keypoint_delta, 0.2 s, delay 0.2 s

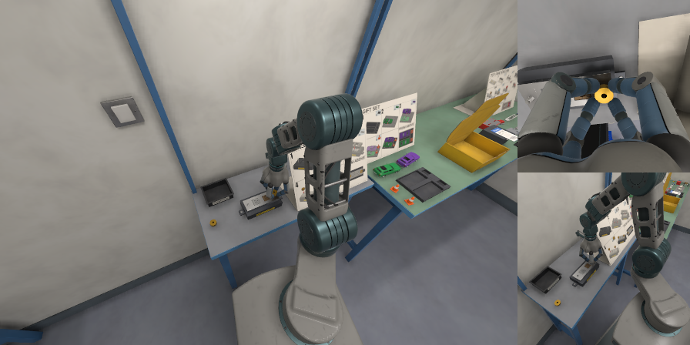R 68 690 515, 0 100 0, 88 0 -47, 25, tips 0 -22 158, 22 0 158, 0 23 158, -22 0 158. Base. Camera 759, 0 74 67, 100 0 0

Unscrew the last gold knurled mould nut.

R500501500515499472486499528t500514492i478500488m500477488r523500487 B500500500
